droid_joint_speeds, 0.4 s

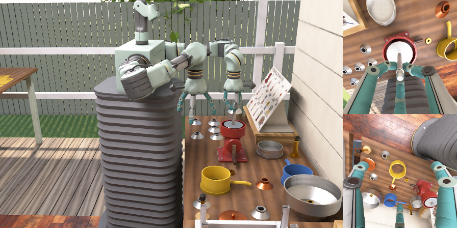R joints 111 72 -90 131 -116 125 107, 338 -332 351, 0 0 -100, 0 100 0, 142, tips 0 -82 147, 71 41 147, -71 41 147. L joints 93 16 -90 99 -123 108 -18, 472 8 262, 3 -3 -100, 40 -92 3, 9, tips 0 15 146, 14 -6 146, -7 -2 145. Torso joints 375. Base. Camera 545 -1636 861, -21 91 -36, 98 22 -1

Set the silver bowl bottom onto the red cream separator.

[0.00, 0.00, 0.00, 0.00, 0.00, 0.00, 0.00, 0.00, 0.000, 0.000, 0.000, 0.000, 0.000, 0.000, 0.000, 0.000, 0.000, -0.04, 0.00, -0.02, 0.00, -0.03, -0.03, 0.02, 1.00, 0.000, 0.000, 0.000, -0.002, -0.001, -0.002, 0.000, -0.002, 0.001, 0.000, 0.000, 0.000, 0.000]
